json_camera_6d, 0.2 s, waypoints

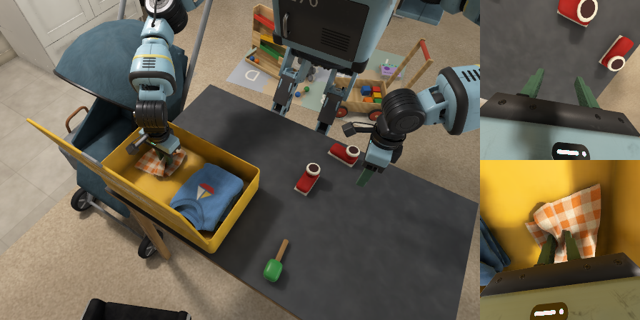R -236 -4 949, -4 55 83, -85 -45 26, 20. L 322 31 774, -5 63 78, 45 -68 58, 60. Base. Camera 806, 0 -57 -82
{"right": {"position": [-0.236, -0.004, 0.949], "rotation": [-0.521, 0.701, -0.486, -0.852, -0.454, 0.259], "gripper": 0.020}, "left": {"position": [0.322, 0.031, 0.774], "rotation": [-0.894, -0.374, 0.246, 0.445, -0.682, 0.580], "gripper": 0.060}, "base": [0.000, 0.000, 0.000]}

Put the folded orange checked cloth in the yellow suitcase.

{"right": {"position": [-0.236, -0.006, 0.946], "rotation": [-0.522, 0.698, -0.491, -0.852, -0.459, 0.253], "gripper": 0.034}, "left": {"position": [0.322, 0.031, 0.774], "rotation": [-0.892, -0.380, 0.245, 0.449, -0.679, 0.581], "gripper": 0.060}, "base": [0.000, 0.000, 0.000]}
